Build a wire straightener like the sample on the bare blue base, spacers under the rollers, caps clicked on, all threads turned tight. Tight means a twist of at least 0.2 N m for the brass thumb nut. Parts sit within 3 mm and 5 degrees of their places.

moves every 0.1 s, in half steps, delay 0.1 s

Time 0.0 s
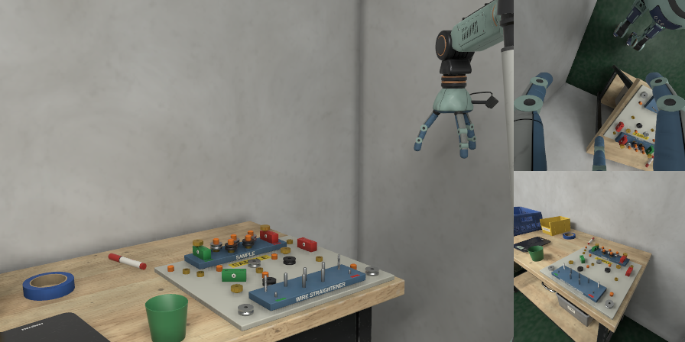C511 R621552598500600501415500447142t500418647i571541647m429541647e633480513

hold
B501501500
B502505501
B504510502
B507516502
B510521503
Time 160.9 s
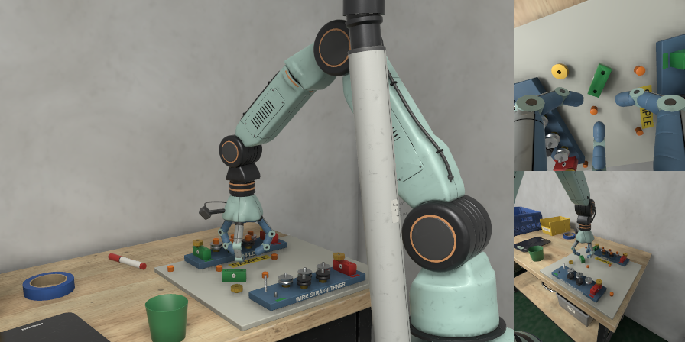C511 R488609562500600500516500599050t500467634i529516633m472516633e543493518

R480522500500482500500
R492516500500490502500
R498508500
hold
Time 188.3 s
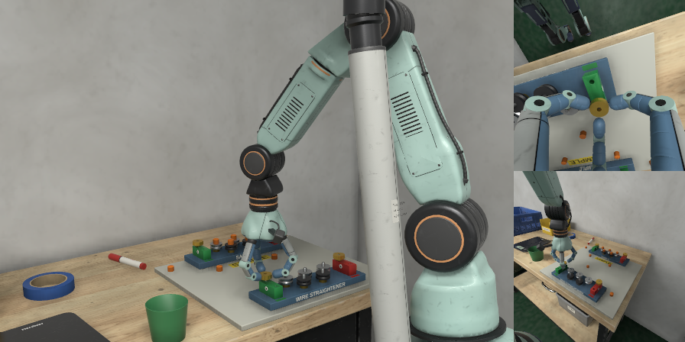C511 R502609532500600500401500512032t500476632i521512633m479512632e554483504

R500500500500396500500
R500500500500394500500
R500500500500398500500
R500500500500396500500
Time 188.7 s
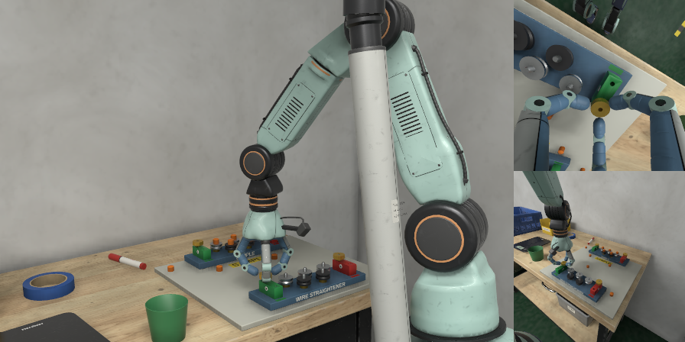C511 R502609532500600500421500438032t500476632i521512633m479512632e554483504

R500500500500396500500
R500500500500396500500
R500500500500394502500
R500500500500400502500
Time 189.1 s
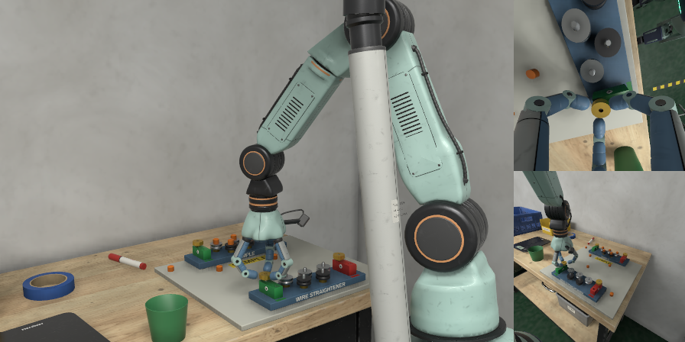C511 R501609532500600500487500401032t500476632i521512633m479512632e554483504

R500500500500416500500
R500500500500436500500t500505500i496498500m504498500
R500500500500466500500
Ri496498500m504498500
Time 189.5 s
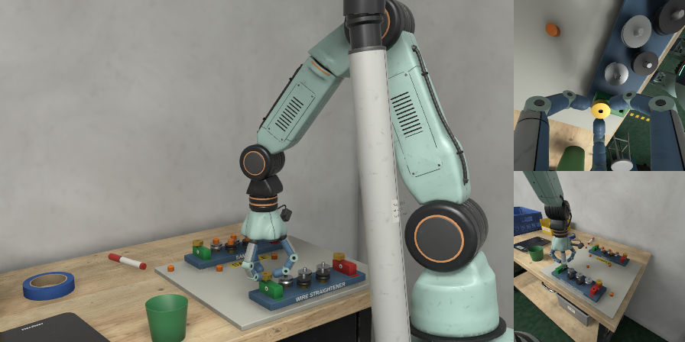C511 R501609532500600500548500412031t500477632i520512633m479512632e554483504

R500500500500502500500t500503500i498499500m500501500
R500500500500508500500t500503500i500500499m500501500
R500500500500526500500t500499500i499499499m501500499
R500502500500550500500t500502498i493496496m507496496
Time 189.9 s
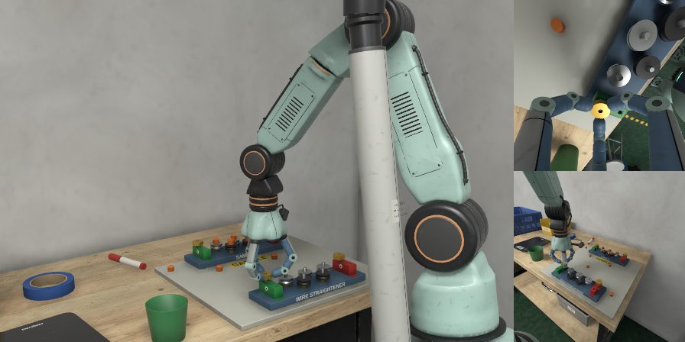C511 R502609532500600500550500413025t500482633i518510633m481511633e554483504

R500502500500574500500t500505496i488494493m512493493
R500500500500594500500i489495494m510494494
R498500502500602500500i489496494
R498500502500602498500t500506497i488495493m510494494
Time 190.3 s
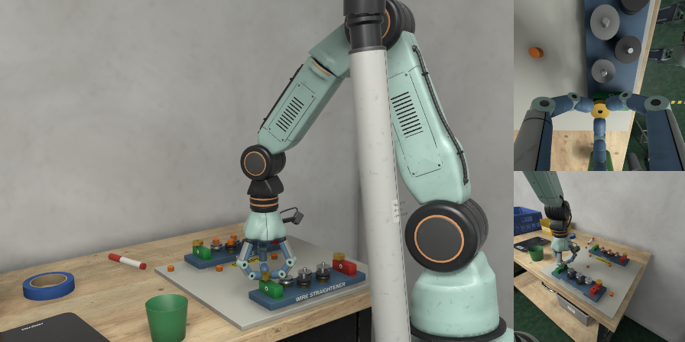C511 R502609532499600500499500400021t500483631i517508632m483510632e554483504

R498500502500606498500t500506496i486495492m511493493
R498500502500604500500t500507495i485495491m511492492
R498500502500606500500
R498500502500602500500t500507496
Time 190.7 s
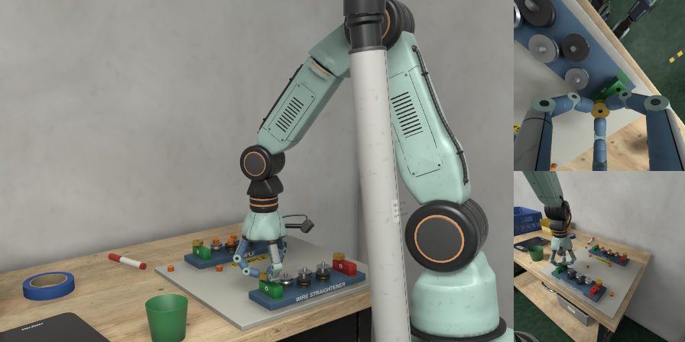C511 R502609532500600500429500429021t500483631i518507632m484510631e554483504

R498500502500602500500
R498498502500606500500m510492493
R497500504500604500500
R497500504500606500500
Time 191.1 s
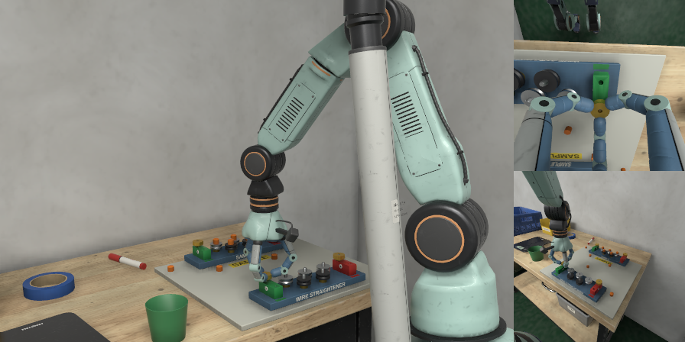C511 R502609532500600500400500499021t500482632i518507632m484510631e554483504

R497500504500606500500
R497500504500606500500
R497500504500604500500
R497500504500604500500
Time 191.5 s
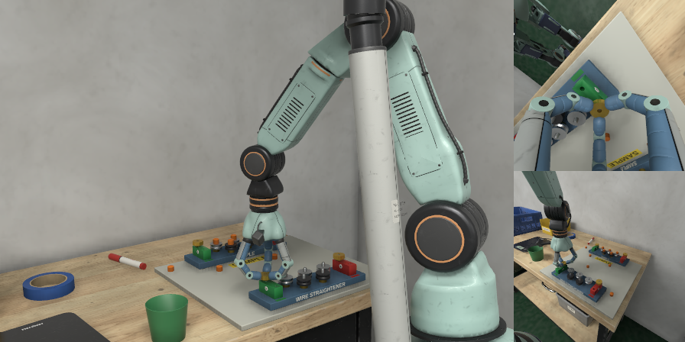C511 R502609532500600500429500570021t500482632i517507632m484509631e554483504

R499500504500604500500
R499500504500606500500
R499500504500604500500
R499500504500604500500
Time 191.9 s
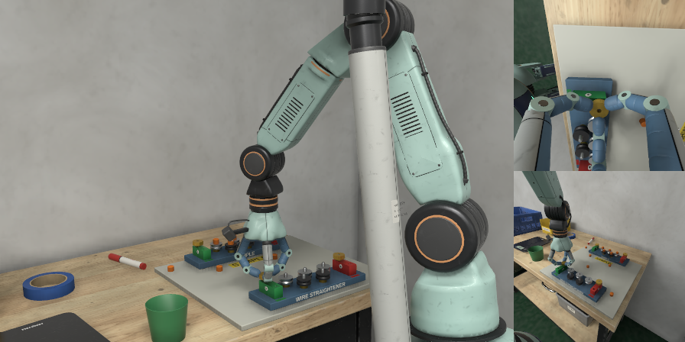C511 R502609532500600500499500600021t500481632i517507632m484508631e554483504

R499500504500604500500
R500500502500604500500
R500500502502602500500
R500500502500604500500
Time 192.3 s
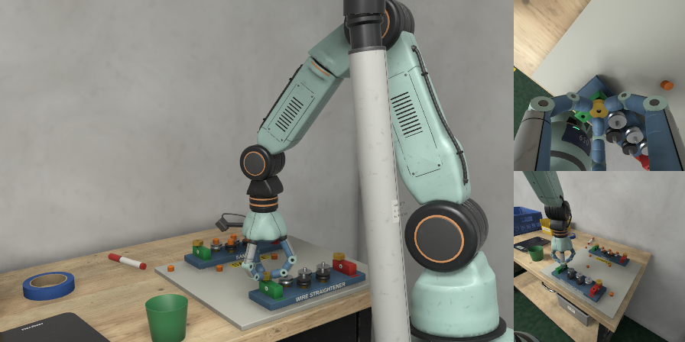C511 R502609532500600499569501572021t500481632i516507632m483508632e554483504

R500500502500604500500t500509494i487496492m512494492
R500500502500602498500
R500500502500584498500
R500500502500564500500
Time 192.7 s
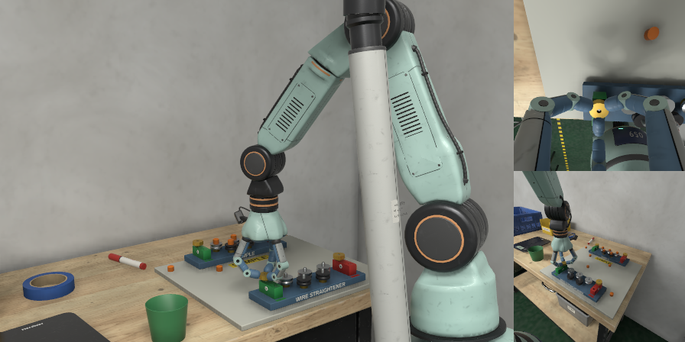C511 R502609532500600500600500503021t500482632i516507632m483509632e554483504

R500500502500534500500
R500500502500512500500
hold
hold
